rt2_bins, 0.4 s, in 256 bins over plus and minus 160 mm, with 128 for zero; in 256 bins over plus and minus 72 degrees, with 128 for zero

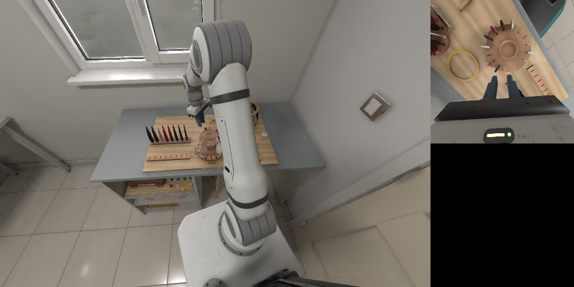R 571 -12 194, -8 -8 -99, -66 75 0, 21. Base. Head -20 52. Camera -5 124 760, 58 -22 -78, -35 -94 0

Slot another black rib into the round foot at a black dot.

0 159 172 126 126 133 60 207 128 128 128 128 128
